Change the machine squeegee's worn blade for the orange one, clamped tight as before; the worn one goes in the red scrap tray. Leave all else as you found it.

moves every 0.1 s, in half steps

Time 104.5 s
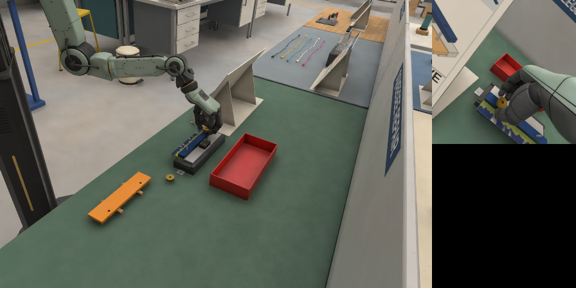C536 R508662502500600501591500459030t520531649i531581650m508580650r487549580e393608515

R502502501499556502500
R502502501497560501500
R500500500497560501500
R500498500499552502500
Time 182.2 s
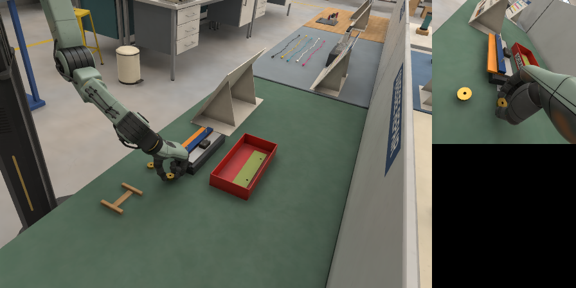C536 R480673444500600500581500558019t520535648i531574650m508573650r487550570e401601485

R504434506500462500500
R508426515500452500500
R515428534501444503500r500502499
R524444556501438503500
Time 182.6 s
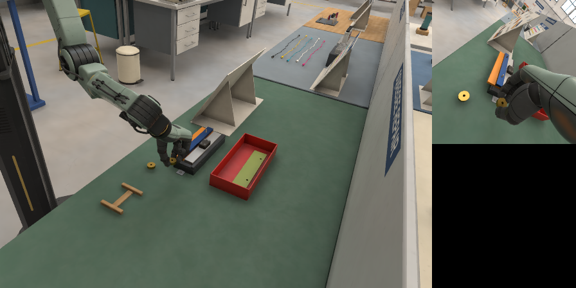C536 R482658448500600499556500583019t520535648i531574650m508573650r487551568e408598481

R534470577502438501500
R537490587502442501500
R535502584501448503500
R528510565502456501500
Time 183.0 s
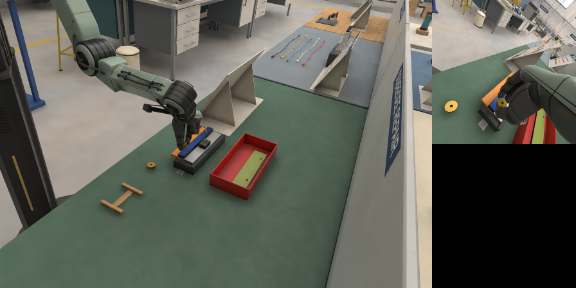C536 R489654466500600499515501599019t520535648i531574650m508573650r487552567e419593484

R518518540502466501500
R508518520500480500500
R501508507501492498500
hold
